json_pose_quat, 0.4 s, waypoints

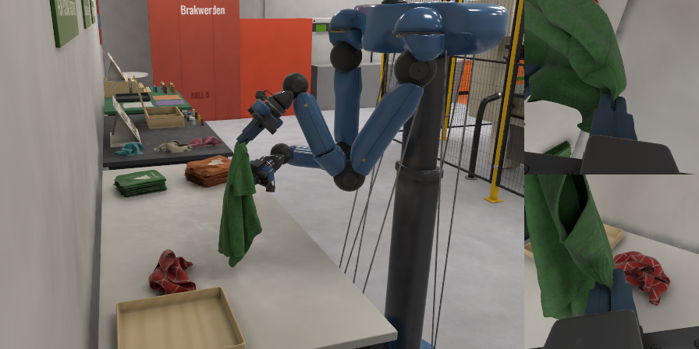R 537 -9 262, 80 50 -33, 57 -81 15, 6. L 543 59 442, 70 -10 -71, 71 16 68, 3. Base. Camera 908 1433 800, -28 -91 -31, -96 30 0
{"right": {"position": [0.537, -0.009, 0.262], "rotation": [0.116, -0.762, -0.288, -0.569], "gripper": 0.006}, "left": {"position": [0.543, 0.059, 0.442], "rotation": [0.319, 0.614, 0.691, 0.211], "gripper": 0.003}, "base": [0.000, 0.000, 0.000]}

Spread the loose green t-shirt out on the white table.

{"right": {"position": [0.540, -0.034, 0.280], "rotation": [0.045, -0.764, -0.359, -0.534], "gripper": 0.000}, "left": {"position": [0.544, 0.065, 0.443], "rotation": [0.312, 0.620, 0.686, 0.221], "gripper": 0.001}}
